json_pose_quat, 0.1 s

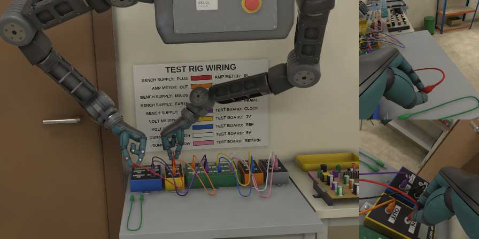R 349 135 95, -5 3 -100, 1 100 3, 0, tips 14 37 125, 16 53 126, 7 45 64, -10 42 57. L 162 254 138, -50 0 -86, -1 100 0, 0, tips 16 -36 124, 17 -57 126, 6 -45 62, -11 -43 56. Base. Camera -1296 153 610, 97 -3 -23, -4 -100 -4
{"right": {"position": [0.349, 0.135, 0.095], "rotation": [0.025, -0.002, -1.000, -0.014], "gripper": 0.000, "thumb": [0.014, 0.037, 0.125], "index": [0.016, 0.053, 0.126], "middle": [0.007, 0.045, 0.064], "ring": [-0.010, 0.042, 0.057]}, "left": {"position": [0.162, 0.254, 0.138], "rotation": [0.260, 0.005, -0.966, 0.000], "gripper": 0.000, "thumb": [0.016, -0.036, 0.124], "index": [0.017, -0.057, 0.126], "middle": [0.006, -0.045, 0.062], "ring": [-0.011, -0.043, 0.056]}, "base": [0.000, 0.000, 0.000]}

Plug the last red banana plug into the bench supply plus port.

{"right": {"position": [0.350, 0.136, 0.091], "thumb": [0.016, 0.049, 0.122], "index": [0.018, 0.041, 0.123], "middle": [0.007, 0.044, 0.064], "ring": [-0.010, 0.041, 0.057]}, "left": {"thumb": [0.017, -0.046, 0.121], "index": [0.018, -0.047, 0.122]}}
